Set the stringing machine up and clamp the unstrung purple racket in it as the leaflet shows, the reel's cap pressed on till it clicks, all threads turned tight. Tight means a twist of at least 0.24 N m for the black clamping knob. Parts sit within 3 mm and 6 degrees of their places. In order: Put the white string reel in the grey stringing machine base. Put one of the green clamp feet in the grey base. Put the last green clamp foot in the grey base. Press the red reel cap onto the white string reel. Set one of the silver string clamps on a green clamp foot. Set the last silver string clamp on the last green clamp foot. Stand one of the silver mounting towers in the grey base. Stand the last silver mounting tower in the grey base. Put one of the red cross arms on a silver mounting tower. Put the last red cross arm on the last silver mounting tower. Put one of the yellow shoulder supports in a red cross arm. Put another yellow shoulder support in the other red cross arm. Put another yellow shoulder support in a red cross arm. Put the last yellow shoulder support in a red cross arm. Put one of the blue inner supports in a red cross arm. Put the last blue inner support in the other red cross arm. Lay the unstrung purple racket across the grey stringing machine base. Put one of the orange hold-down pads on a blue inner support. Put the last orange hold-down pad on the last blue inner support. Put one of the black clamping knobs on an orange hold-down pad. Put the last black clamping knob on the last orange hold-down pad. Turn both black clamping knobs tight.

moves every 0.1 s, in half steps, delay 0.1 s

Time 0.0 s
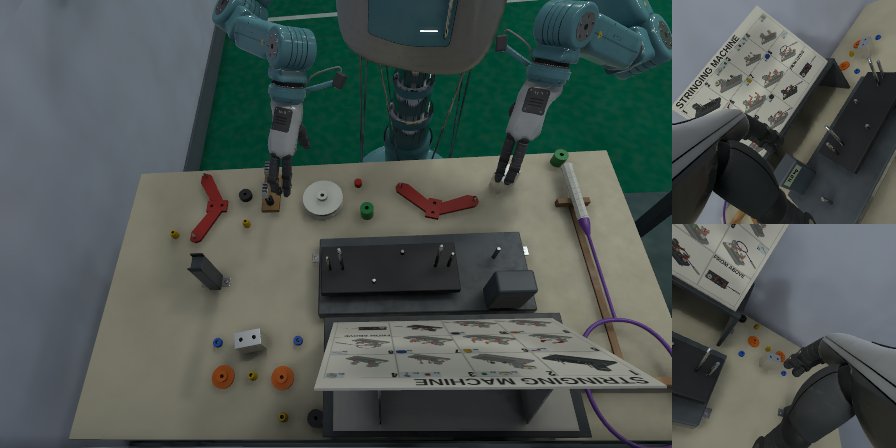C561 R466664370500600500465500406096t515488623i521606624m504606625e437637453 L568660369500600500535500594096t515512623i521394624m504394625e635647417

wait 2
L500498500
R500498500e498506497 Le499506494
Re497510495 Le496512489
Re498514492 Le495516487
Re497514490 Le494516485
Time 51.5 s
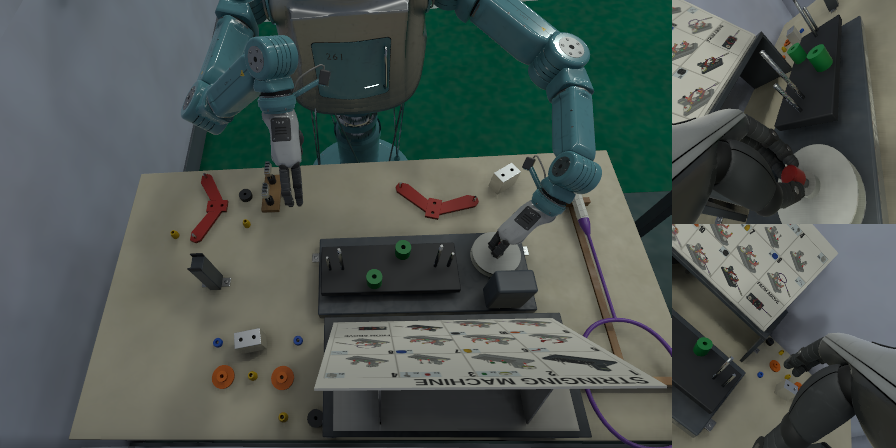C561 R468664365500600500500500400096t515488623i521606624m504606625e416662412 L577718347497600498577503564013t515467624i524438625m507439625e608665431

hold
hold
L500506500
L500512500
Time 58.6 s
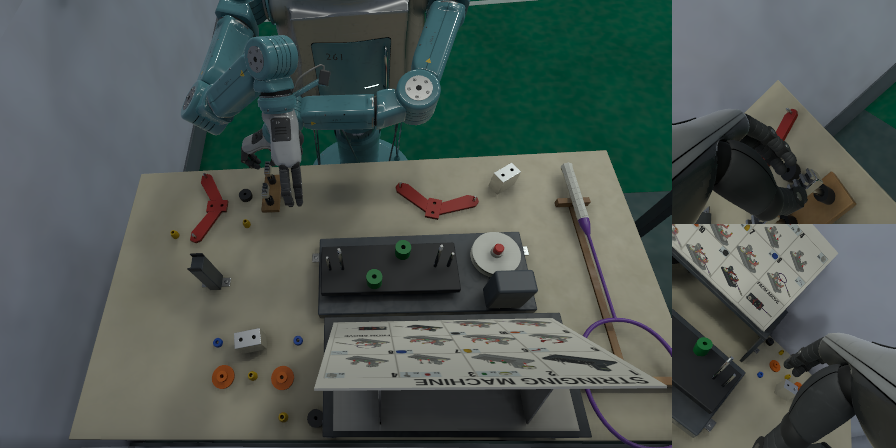C561 R468664365500600500500500400096t515488623i521606624m504606625e416662412 L434718414500600500600500499024t515472624i523433625m507433625e530668415

L500528500t500497500i500501500m500501500
L500516500t500503501i500499501m500499501
Lt500502500
hold
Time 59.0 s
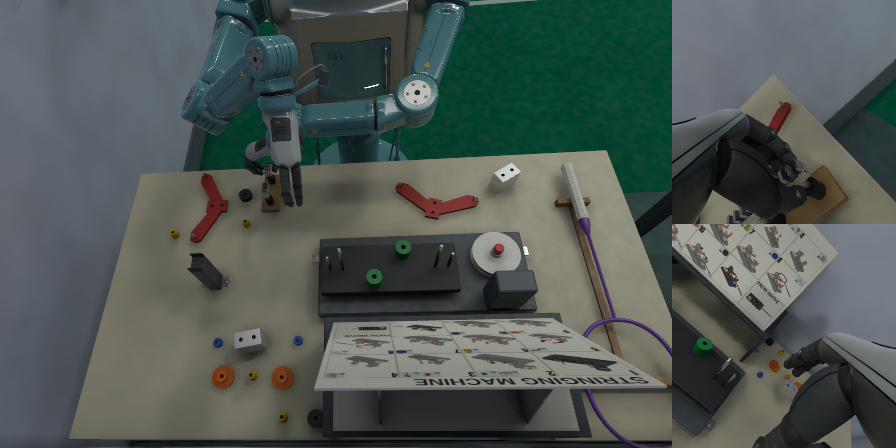C561 R468664365500600500500500400096t515488623i521606624m504606625e416662412 L435724414500600500600500499022t515471624i524434625m507433625e530672416

Lt500497500i500504500m500503500
Lt500495500i500507500m500506500
Li500507499
Lt500496500i500507500m500506500
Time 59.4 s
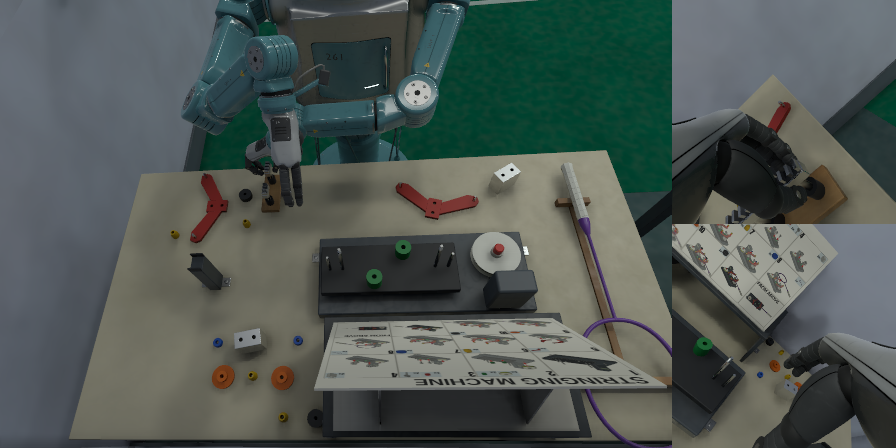C561 R468664365500600500500500400096t515488623i521606624m504606625e416662412 L435724414500600500600500499019t515470624i524436626m507436626e530672416

Lt500496500m500505500
Lt500495499i499503499m500503499
Lt502484494i498507496m499506496
Lt503476490i498511495m499509494
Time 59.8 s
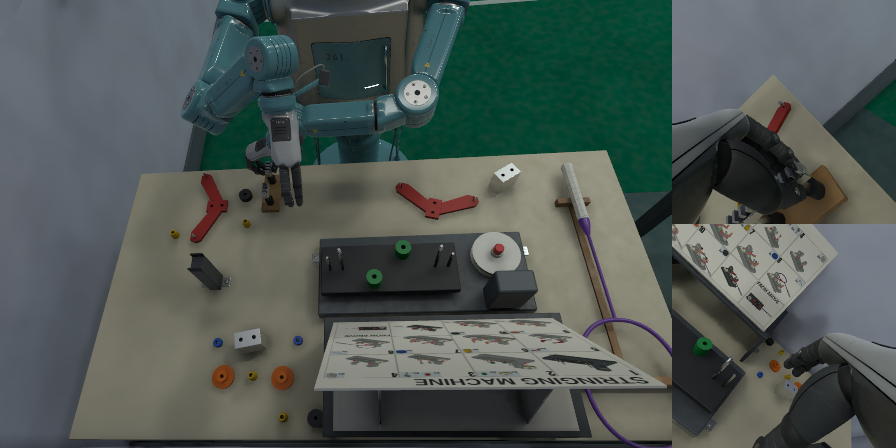C561 R468664365500600500500500400096t515488623i521606624m504606625e416662412 L435724414500600500600500499013t515469625i524441626m507440626e530672416

Lt502480492i499510496m499508495
Lt502478492i498513496m499511496
Lt502476491i497514495m499512495
Lt503475490
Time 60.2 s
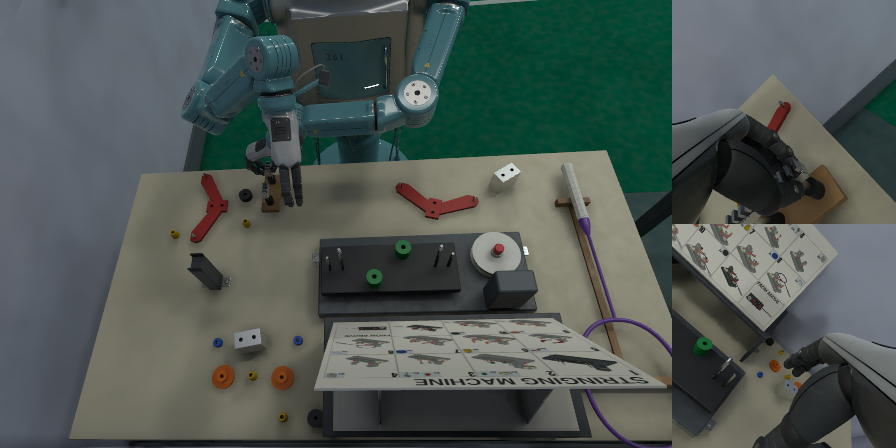C561 R468664365500600500500500400096t515488623i521606624m504606625e416662412 L435724414500600500600500499011t515466624i524441625m506440625e530672416

Lt503476491
Lt502478491i498513495m500511495
L500480500t502480493i498512496m500510496
L502448499499498498500m500509496
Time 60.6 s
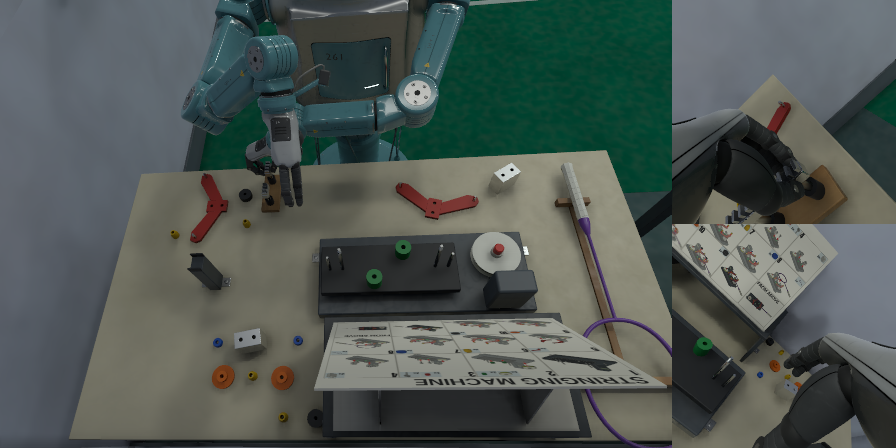C561 R468664365500600500500500400096t515488623i521606624m504606625e416662412 L435724414500600500600500499010t515466624i523441626m506441625e530672416

L519432485500490500500t502481493i499511496
L548444464500478500500e552466473
L574464445500470500500t501482494m500508496e574474472
L586484436500468500500t501483494i498510496e582486479
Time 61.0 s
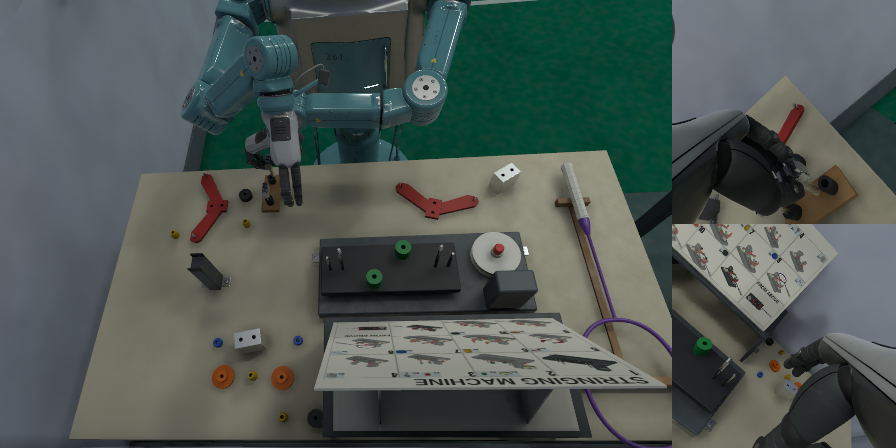C561 R467664365500600500500500400096t515488623i521606624m504606625e416662412 L439713411500600500600500507010t515467624i524441626m506441625e536666412

L587494435500468500500
L584496437500468500500i498509497m499508497
L577496441500470500500t502483494
L566498449501476497500t502482494
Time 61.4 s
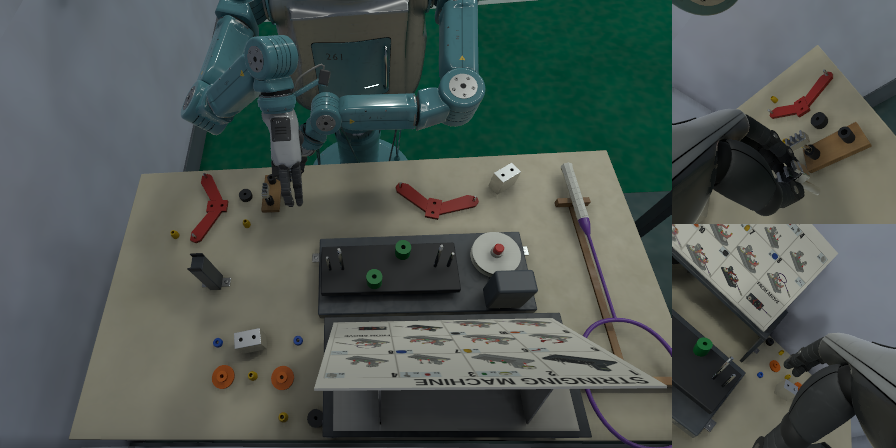C561 R468664365500600500500500400096t515488623i521606624m504606625e416662412 L457711397499600500595501530011t515467624i524442625m506441625e553664409

L546498467501484497500
L522498486500492500500
hold
hold
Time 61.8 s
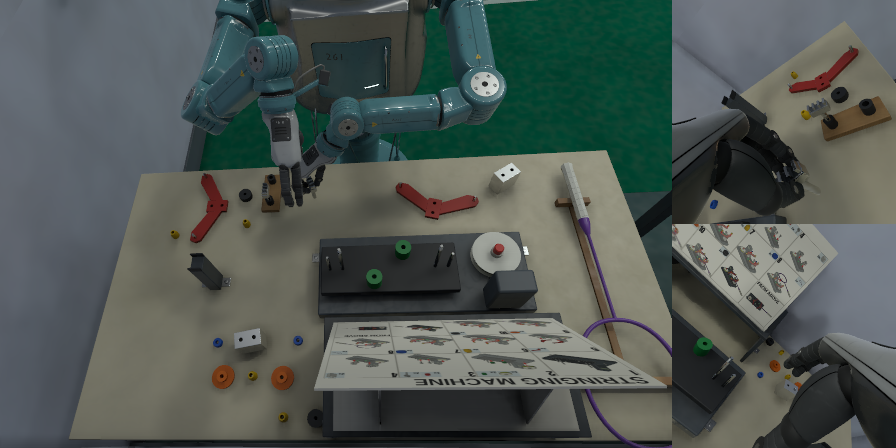C561 R468664365500600500500500400096t515488623i521606624m504606625e416662412 L467710390500600500591500542011t515467624i524441626m506440626e562664409

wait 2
Lt502483494m500508496
B501493506
B503481516
B504467526
